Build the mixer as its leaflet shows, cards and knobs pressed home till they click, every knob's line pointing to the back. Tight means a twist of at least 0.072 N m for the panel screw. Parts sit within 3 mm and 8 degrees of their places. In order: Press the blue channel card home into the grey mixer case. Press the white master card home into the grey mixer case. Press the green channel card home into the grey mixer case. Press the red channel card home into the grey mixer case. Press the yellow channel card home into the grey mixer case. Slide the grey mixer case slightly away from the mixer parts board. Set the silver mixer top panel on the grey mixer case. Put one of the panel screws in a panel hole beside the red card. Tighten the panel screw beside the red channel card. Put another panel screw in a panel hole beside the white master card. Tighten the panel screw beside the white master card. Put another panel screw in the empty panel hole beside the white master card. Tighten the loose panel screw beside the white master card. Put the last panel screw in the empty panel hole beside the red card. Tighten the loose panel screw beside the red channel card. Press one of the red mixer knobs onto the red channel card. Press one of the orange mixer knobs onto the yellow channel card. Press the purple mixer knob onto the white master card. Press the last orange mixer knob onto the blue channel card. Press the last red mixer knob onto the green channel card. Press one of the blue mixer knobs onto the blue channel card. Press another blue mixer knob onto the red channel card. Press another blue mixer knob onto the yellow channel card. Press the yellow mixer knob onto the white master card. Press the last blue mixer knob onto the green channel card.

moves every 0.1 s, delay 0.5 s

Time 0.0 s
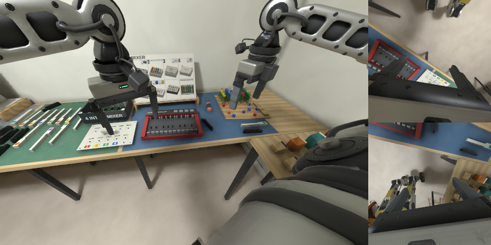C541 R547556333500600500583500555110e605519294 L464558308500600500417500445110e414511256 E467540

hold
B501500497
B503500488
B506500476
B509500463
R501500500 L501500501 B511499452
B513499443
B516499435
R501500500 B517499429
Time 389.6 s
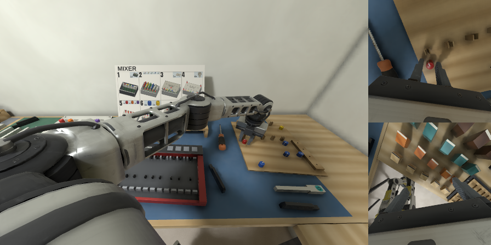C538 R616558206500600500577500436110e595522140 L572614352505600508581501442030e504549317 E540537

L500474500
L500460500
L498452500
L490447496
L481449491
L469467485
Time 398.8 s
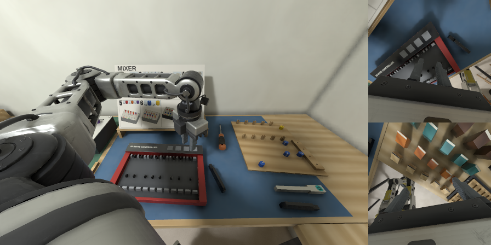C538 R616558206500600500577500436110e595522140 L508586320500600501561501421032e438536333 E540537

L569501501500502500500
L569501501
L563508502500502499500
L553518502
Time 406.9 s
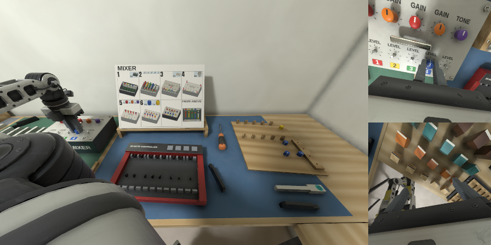C537 R616558207500600500577500436110e595522141 L379593347500600501600500500018e383537275 E540537

L500499501e500502501
L500498501e500501501
L500498501500500500512e501499501
Le500499501
hold
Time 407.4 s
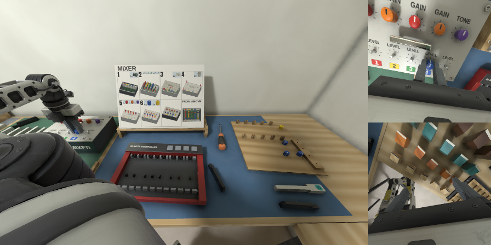C537 R616558207500600500577500436110e595523141 L379593347500600501600500500018e383538275 E540537

L500500499
L500497499
L500487499
L504477497500501500500
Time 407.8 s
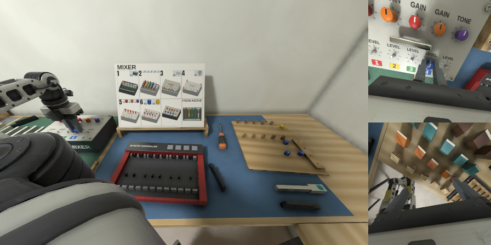C538 R616558206500600500577500436110e595522140 L380593347500600500600500500030e383538275 E540537

L522481484500503500500e498499485
L541491469500505500500e496502471
L551497461500506500500e497503468
L554499458500506500500e499503471
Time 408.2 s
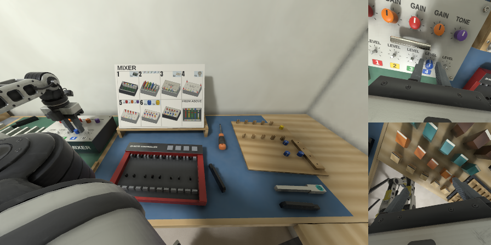C538 R616558206500600500577500436110e596522140 L380592347500600500600500500030e383537275 E540537

L556500458499507499500e499503473
L556501460499507499500e500503481
L559501471499510499500e500502501
L563501485499513499500e500499525
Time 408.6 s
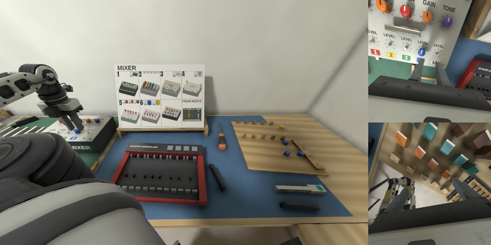C538 R616558206500600500577500436110e596522140 L389585340500600500600500496030e382537268 E540537

L567501499499515499500e503498551
L569500508500515499500e509497567
L569500510500515499500e517496574
L569500510500515500500e527496577
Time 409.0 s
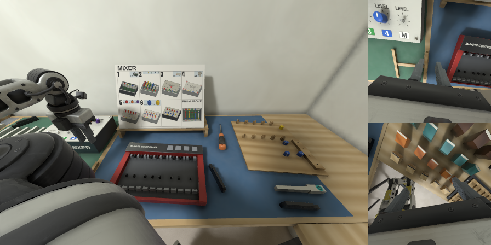C538 R616558206500600500577500436110e596522140 L412585323499600500599501487030e382538258 E540537

L569501509500515500500e538498576
L568500510500515499500
L565500509500515499500
L561500508500514499500
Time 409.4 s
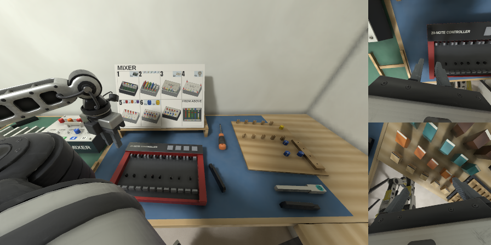C538 R616558206500600500577500436110e596522140 L439585321500600500594501467030e383537276 E540537

L547500506500510499500
L531500505500507499500
L515500503
hold
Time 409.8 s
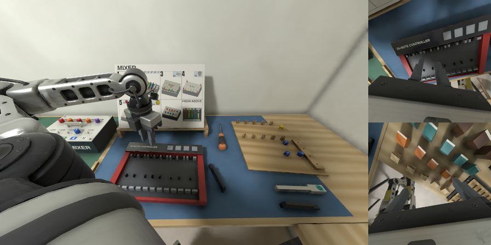C538 R616558206500600500577500436110e596522140 L472585325499600500583501444030e404536314 E540537

hold
L499500500500500500500
B500500499
B500500493
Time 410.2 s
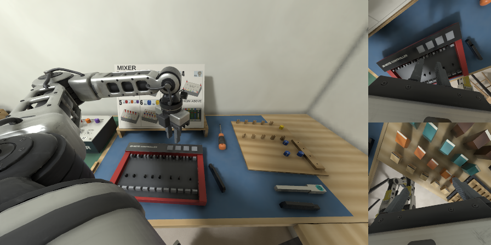C538 R616558206500600500577500436110e595522140 L488585328500600500575500434030e417536324 E540537

B499500482
B498500469
R500500499 L501500500 B497500457
B497500446
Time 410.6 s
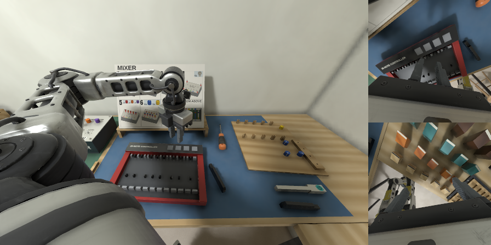C538 R616558206500600500577500436110e596522140 L490585328500600500575500433030e418536325 E540537

R500500499 L501500500 B497500437
B497500430
R500500499 B496501425
B496501422
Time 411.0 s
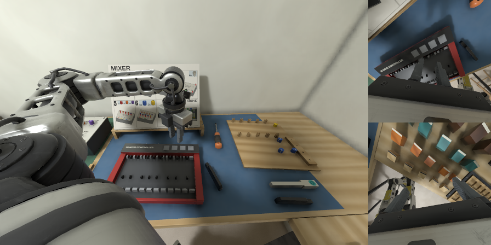C538 R616558206500600500577500436110e594522138 L490585328500600500575500433030e420536326 E540537

B496500423
B496500425
B496500430
B496500437
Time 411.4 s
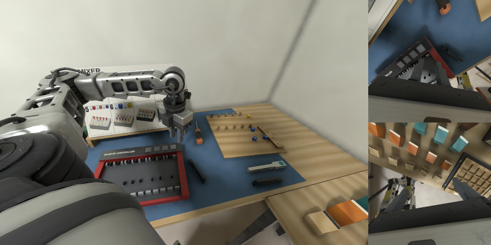C538 R616558206500600500577500436110e593522136 L490585328500600500575500433030e421536327 E540537

B497500446
B498500456
B499500468
R500500501 L499500500 B499500481
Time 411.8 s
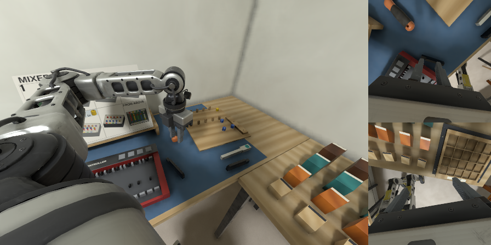C538 R616558206500600500577500436110e593522137 L490585328500600500575500433030e421536327 E540537

hold
R500500501 L499500500
hold
hold
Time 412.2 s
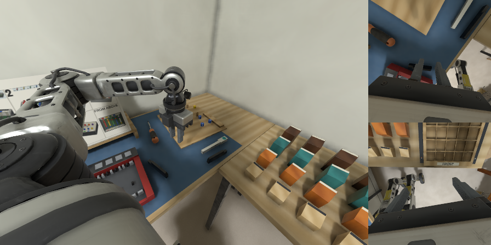C538 R616558206500600500577500436110e595522140 L490585328500600500575500433030e418536325 E540537

hold
L504500509500512500500
L509500520500524500500
L513500529500534500500
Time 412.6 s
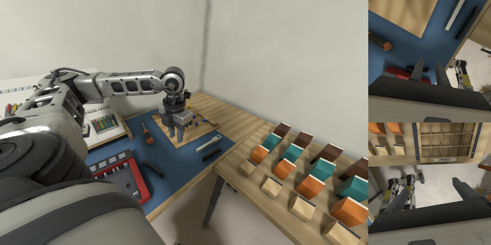C538 R616558206500600500577500436110e595522140 L490585328500600500575500433030e418536325 E540537

L515500533500540500500
L516500535500542500500
L516500535500543500500
L516500535500544500500
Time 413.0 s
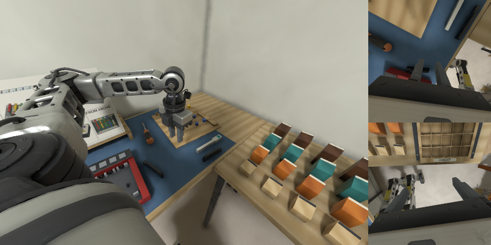C538 R616558206500600500577500436110e596522140 L491585331500600500566500425030e420536326 E540537

L516500535501544499500e522498509
L516500535501543499500e523496507
L515499535501543500500
L516500535500544500500
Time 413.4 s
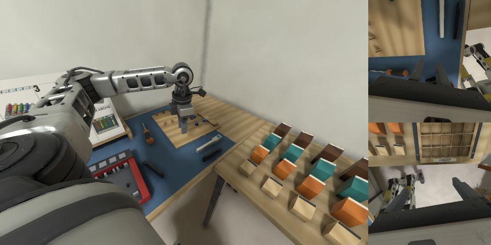C538 R616558206500600500577500436110e596522140 L497585345500600499515499401030e428537330 E540537

L516500535500544500500
L516500535501543499500
L516500535501543499500
L515503534501542500500
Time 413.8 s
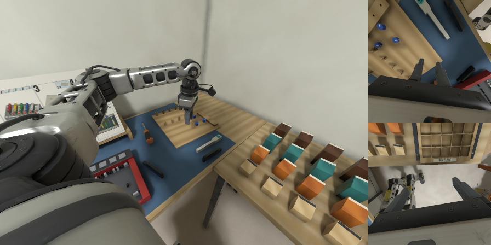C538 R616558206500600500577500436110e596522140 L503585358500600500460500408030e436536333 E540537

L514508531501539500500
L510517522501527500500
L505527511501514500500
L501532504
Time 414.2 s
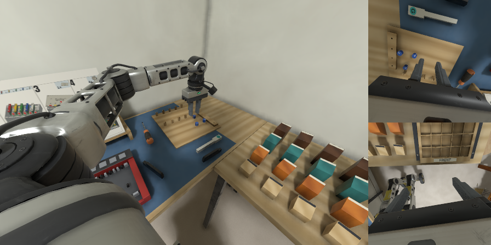C538 R616558206500600500577500436110e595522140 L511585375500600500410500456030e453536335 E540537

L500532501500501500500
L500528500
L500523500
L500513500
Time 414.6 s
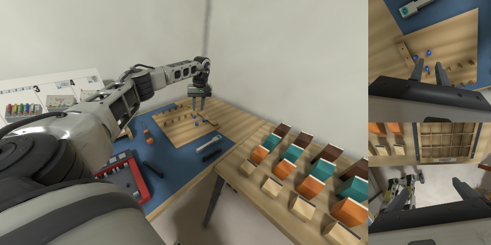C538 R616558206500600500577500436110e595522140 L515589385500600500400500500030e463537335 E540537

hold
hold
hold
hold
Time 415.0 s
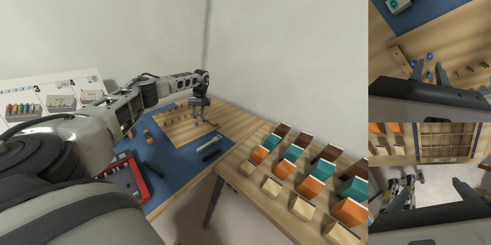C538 R616558206500600500577500436110e595522140 L516603386500600500400500504030e466544334 E540537

hold
hold
L499500500
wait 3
L500508500
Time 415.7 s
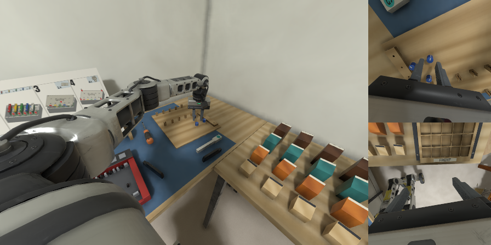C538 R616558206500600500577500436110e596522140 L516605386500600500400500504030e466544334 E540537

L500516500
L500519500
L500516500
L500509500
hold
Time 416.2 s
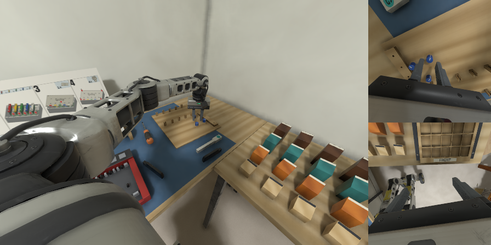C538 R616558206500600500577500436110e596522140 L516605386500600500400500504030e465544334 E540537

hold
L500500500500500500470
hold
hold
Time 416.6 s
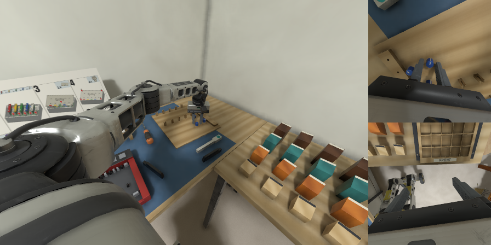C538 R616558206500600500577500436110e595522140 L516613386500600500400500504030e467548334 E540537

hold
hold
hold
L500488500500499500500
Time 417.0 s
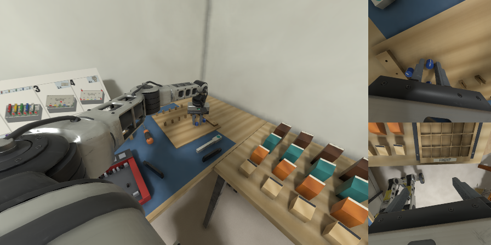C538 R616558206500600500577500436110e596522140 L516613386500600500400500504018e467548334 E540537

L500474500500496500500
L500459500500483500500
L499450499500468500500
L494446494500456500500
L486451487500450500500
L475469477500450500500
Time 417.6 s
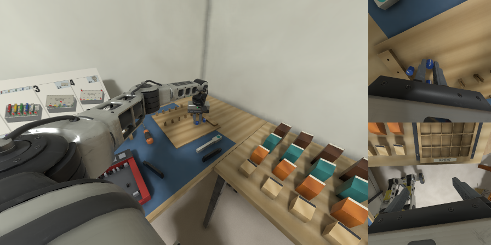C538 R616558206500600500577500436110e595522140 L515608386500600500400500502018e466545334 E540537

L465487469499452500500
L458497462499452500500e440499491
L454500457499449500500
L451501454499446499500
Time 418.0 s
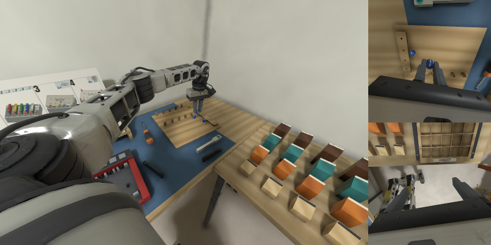C538 R616558206500600500577500436110e595522140 L514589384500600501411500455018e462538335 E540537

L449502452499444499500
L448502452499443500500
L448501451498442500500
L448501451499442500500
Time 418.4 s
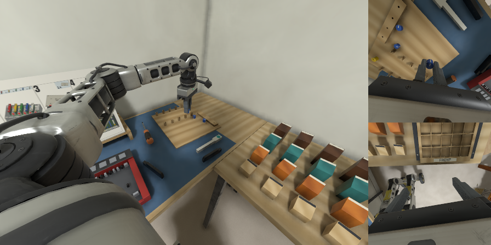C538 R616558206500600500577500436110e596522140 L499583371500600501463501407018e441536334 E540537

L448501451499443500500
L449501453499444500500e456500443
L451501454498445500500e462503438
L458501460499453500500e470504440
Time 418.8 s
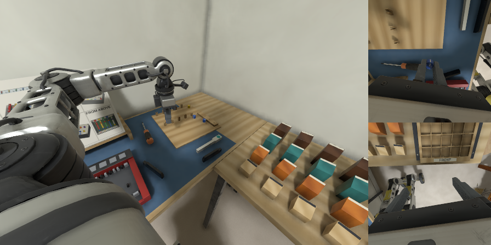C538 R616558206500600500577500436110e596522140 L477583350500600501543501409018e414536322 E540537

L469500471499465500500e481502452
L481500483499479500500
L491500493499491500500
hold
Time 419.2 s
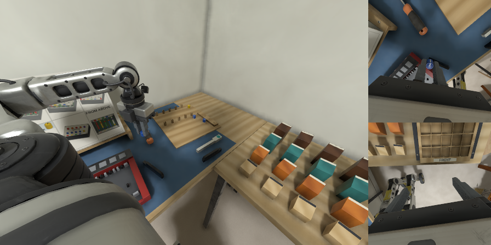C538 R616557206500600500577500436110e596522140 L455583330500600501596500470018e393535300 E540537

hold
L501500501500500500500
hold
L500500500
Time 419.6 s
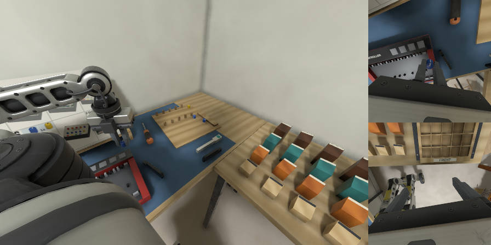C538 R616558206500600500577500436110e596522140 L444583319500600500599500515018e384536280 E540537

B498500503
B490500512
B478500527
L498500499 B465499542
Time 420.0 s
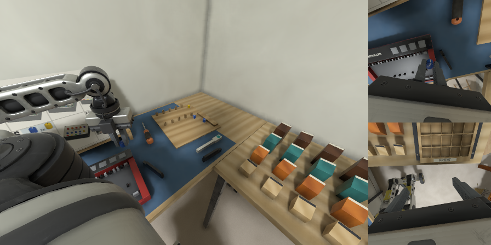C538 R616558206500600500577500436110e596522140 L444583319500600500599500515018e384536279 E540537

R498499500 B455498554
B447497563
L499500499 B442496570
R500500500 B440496573
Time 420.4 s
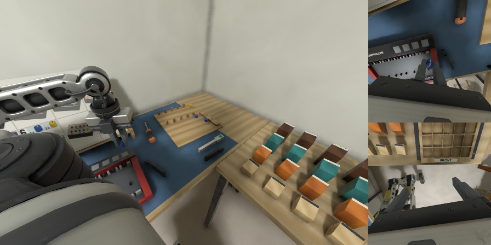C538 R616558206500600500577500436110e595522140 L443583319500600500599500515018e383536278 E540537

L500500499500499500500 B440496573
B443496570
B449496563
B457497553
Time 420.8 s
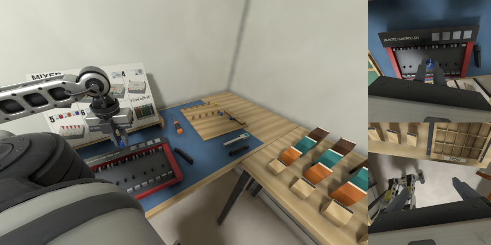C538 R616558207500600500577500436110e596523140 L443583319500600500599500515018e384536278 E540537

B467499540
R501500500 L501500501 B479500527
R501500500 B491500512
R501501500 L502500502500501501500
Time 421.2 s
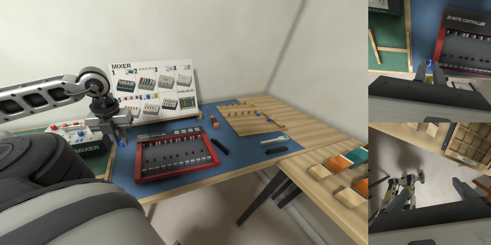C538 R616558207500600500577500436110e596523140 L443583319501600500599499516018e387536283 E540537

L502500501
hold
hold
hold
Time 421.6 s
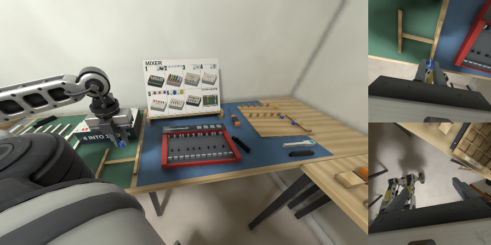C538 R616557207500600500577500436110e596523140 L443583319501600500599499516018e384536279 E540537

hold
L490500506
L479500514
L466500523
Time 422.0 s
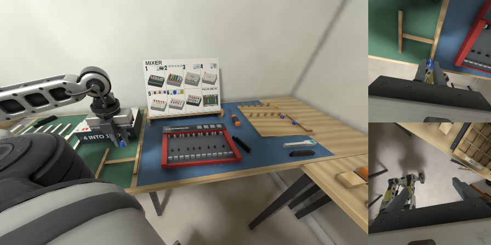C538 R616558206500600500577500436110e596522140 L443583319500600500599500515018e384536279 E540537

L457501530e497501489
L451501534e499502493
L448500536e499501499
L447500536e501500505
L447500536e502499511
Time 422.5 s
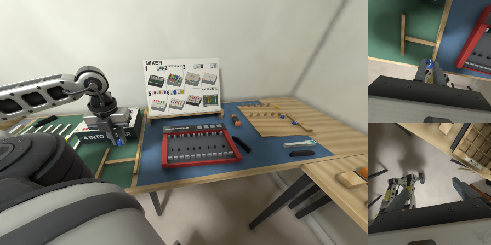C538 R616558206500600500577500436110e596522140 L439583322500600500599500515018e383536277 E540537

L447501536e504499517
L448501536e505498521
L451500535e507498524
L456500531501501501500e508499526
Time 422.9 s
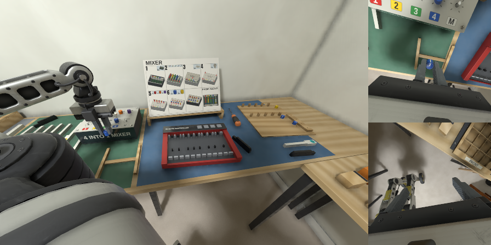C538 R616558206500600500577500436110e596523140 L419583336500600500599500515018e383536274 E540537

L467500524
L478500516
L489500509
L497500503500500500500
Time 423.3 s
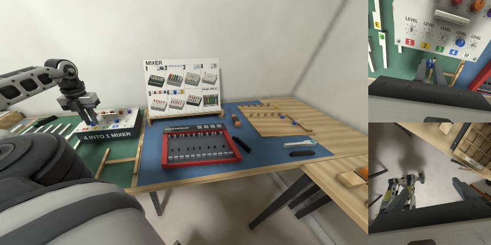C538 R616558206500600500577500436110e596522140 L394584352501600500599500515018e385535283 E540537

hold
hold
hold
hold
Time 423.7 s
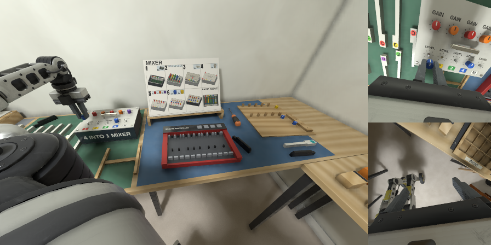C538 R616558206500600500577500436110e596522140 L381584361500600500599500515018e388535290 E540537

L501500501
hold
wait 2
L500511500
L500521500500501500500
